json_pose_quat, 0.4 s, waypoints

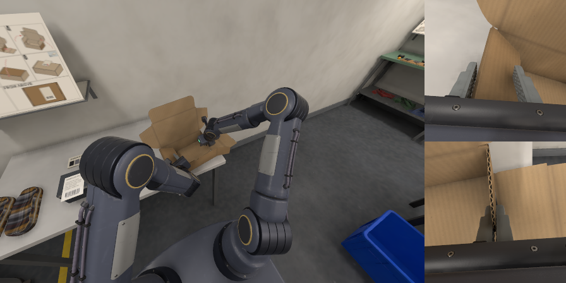R 567 -253 22, 44 2 -90, 6 -100 1, 2. L 506 -37 69, 92 14 -38, 23 -95 22, 50. Base. Camera 43 -37 664, 60 -30 -74, -45 -90 0
{"right": {"position": [0.567, -0.253, 0.022], "rotation": [0.004, -0.974, -0.030, -0.225], "gripper": 0.002}, "left": {"position": [0.506, -0.037, 0.069], "rotation": [0.025, 0.814, 0.158, 0.558], "gripper": 0.050}, "base": [0.000, 0.000, 0.000]}

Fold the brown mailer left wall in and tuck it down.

{"right": {"position": [0.568, -0.253, 0.023], "rotation": [0.000, -0.977, -0.031, -0.209], "gripper": 0.003}, "left": {"position": [0.507, -0.036, 0.065], "rotation": [-0.006, 0.870, 0.124, 0.478], "gripper": 0.040}, "base": [0.000, 0.000, -0.001]}
